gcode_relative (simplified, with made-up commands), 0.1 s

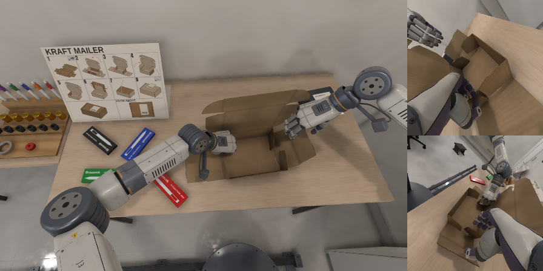R 542 -162 160, 1 -9 -100, -10 99 -9, 58, tips 15 10 124, 21 84 126, 4 83 125, -12 84 122, -27 83 111. L 549 88 33, 25 1 -97, -7 100 0, 0, tips 18 -36 106, 20 -49 107, 6 -45 63, -10 -43 56, -22 -42 51. Base. Camera 252 166 728, 47 -1 -88, -5 -100 -2

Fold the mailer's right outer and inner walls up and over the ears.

T1 G91 G1 X1.3 Y-11.3 Z-3.2 A3.9 B0.4 C0.0 S54.7
T1 M100 (ring) 0.0 -1.3 0.0
